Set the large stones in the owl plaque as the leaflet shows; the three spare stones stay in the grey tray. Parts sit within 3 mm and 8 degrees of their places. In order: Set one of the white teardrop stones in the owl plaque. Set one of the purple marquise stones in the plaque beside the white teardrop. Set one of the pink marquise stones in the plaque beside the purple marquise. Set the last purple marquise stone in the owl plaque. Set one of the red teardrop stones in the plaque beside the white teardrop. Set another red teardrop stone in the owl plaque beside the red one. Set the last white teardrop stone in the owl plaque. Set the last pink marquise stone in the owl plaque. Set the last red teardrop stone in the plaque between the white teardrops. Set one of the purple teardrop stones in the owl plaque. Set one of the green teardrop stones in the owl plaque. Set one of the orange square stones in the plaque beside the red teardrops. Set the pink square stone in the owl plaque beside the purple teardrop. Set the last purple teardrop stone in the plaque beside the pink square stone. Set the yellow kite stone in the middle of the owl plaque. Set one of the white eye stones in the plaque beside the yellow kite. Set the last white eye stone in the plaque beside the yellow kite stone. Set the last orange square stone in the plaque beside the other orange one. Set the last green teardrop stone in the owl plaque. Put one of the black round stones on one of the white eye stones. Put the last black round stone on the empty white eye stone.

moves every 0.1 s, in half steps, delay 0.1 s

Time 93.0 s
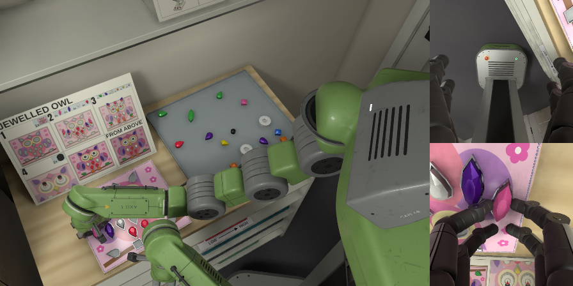C556 R422795367488598516420500439020t518483647i518519647m482513645r482488645e506732363 L483769324500600500511500599126t518574647i518426647m482426647r482574647e542724278

Rt500498500i500503500m500503500r500497500
Rt500497500i500503500m500504500r500496500
Rt500495500i500504500m500506501r500493501
Rt500496499i500502499m500506501r500493501
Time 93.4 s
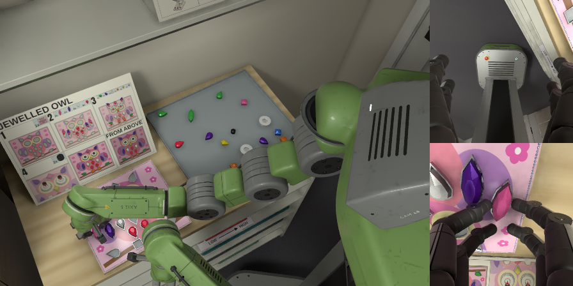C556 R422795367488598516420500439025t518480647i518521647m482516645r482485645e506732363 L483769324500600500511500599126t518574647i518426647m482426647r482574647e542724278

hold
Rm500503501
R504492501
R504480501r500499500
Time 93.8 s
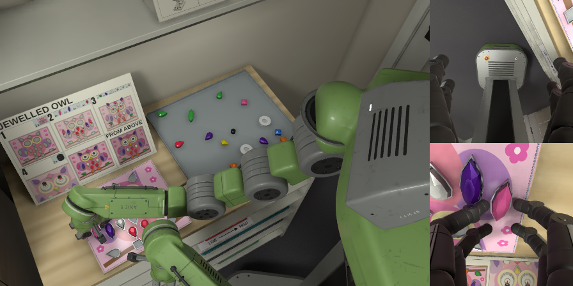C556 R422795367488598516420500439029t518478646i518523646m482521646r482479646e507732362 L483769324500600500511500599126t518574647i518426647m482426647r482574647e542724278

R506472505500496500500
R511468513500490500500
R524476530501476502500t500501500
R539486551503462503500
